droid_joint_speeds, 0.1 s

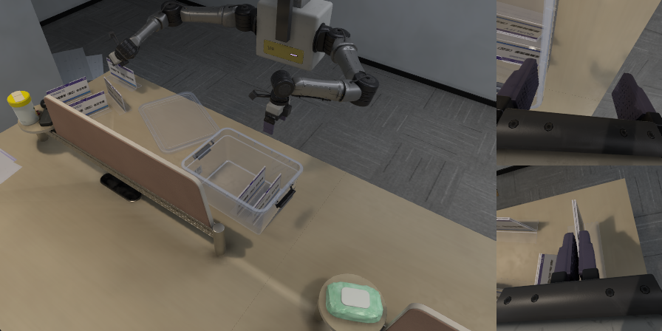R joints 83 76 -90 79 -139 93 103, 465 -737 907, -10 -76 -65, -99 14 0, 5. L joints 91 40 -77 91 -89 98 -39, 579 211 992, 6 -7 -100, -100 1 -7, 94. Torso joints 220. Base. Camera 1622 692 1940, -60 -35 -72, -50 86 1

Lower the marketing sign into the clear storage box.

[0.29, 0.01, 0.21, 0.10, -0.06, 0.31, -0.39, 1.00, 0.00, 0.00, 0.00, 0.00, 0.00, 0.00, 0.00, 0.00, -0.001, 0.000, 0.000, 0.00]
